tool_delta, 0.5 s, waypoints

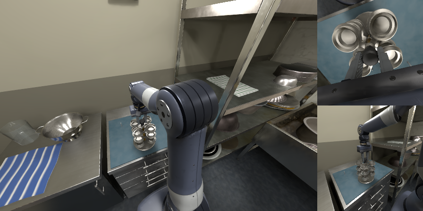R -100 466 446, 0 100 0, -94 0 -35, 32. Base. Camera 671, 0 61 79, 100 0 0

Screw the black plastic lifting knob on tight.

R499500500501501620489 B500500500
